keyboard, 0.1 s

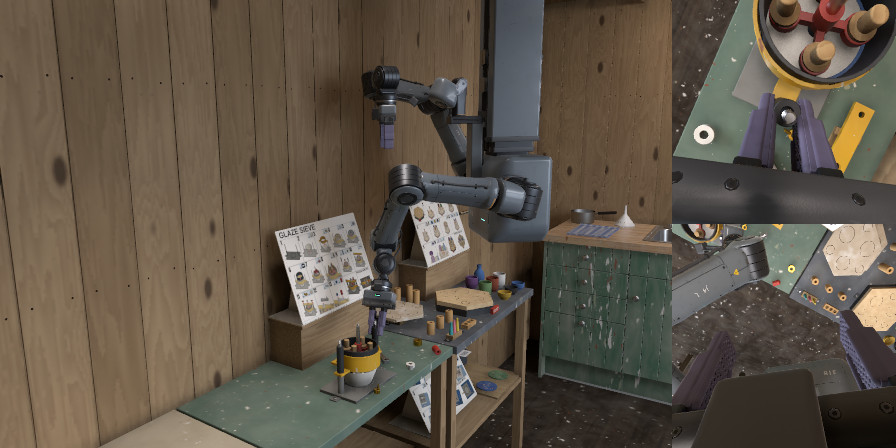R 160 81 1817, 0 100 0, -4 0 100, 94. L 107 641 1634, -16 90 -40, -93 0 37, 18. Base. Camera 774, 0 18 98, 100 2 0

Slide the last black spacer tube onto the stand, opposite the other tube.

L> z11
